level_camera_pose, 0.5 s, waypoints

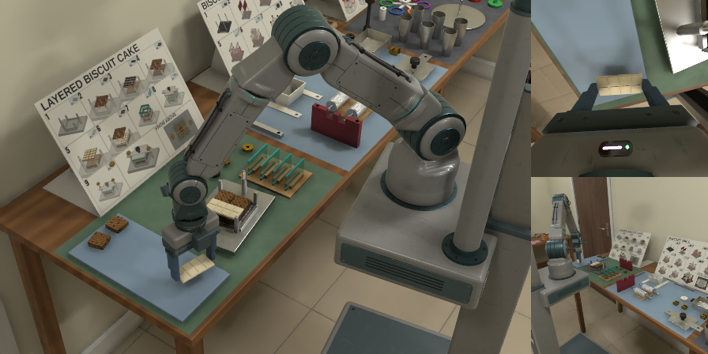R -140 1126 1059, 0 100 0, 76 1 65, 81. Base. Camera 1982, 1 64 77, 100 -1 0
R465782515500600500576501565081 B500500500

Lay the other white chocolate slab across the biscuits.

R473764537500600500599500512076
